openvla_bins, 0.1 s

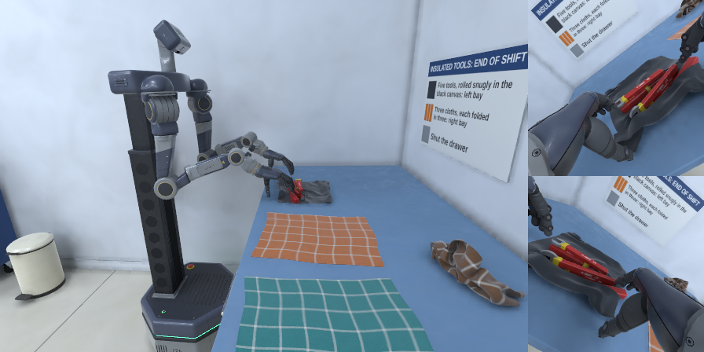R 65 63 1190, 34 88 35, 94 -30 -15, 89, tips 15 -3 125, 21 98 127, 4 103 125, -12 100 122, -28 100 105. L 85 -7 1386, 27 95 17, -95 22 24, 86, tips 15 2 125, 21 -97 126, 4 -100 125, -12 -99 122, -27 -95 107. Base. Camera 1282, -4 -95 -30

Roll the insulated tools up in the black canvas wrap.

127 126 127 128 127 130 233 128 127 127 128 127 128 128 126 128 128 127 128 128 127 129 129 128 128 129 127 132 216 128 128 128 128 129 128 128 130 128 128 129 128 128 129 129 128 128 128
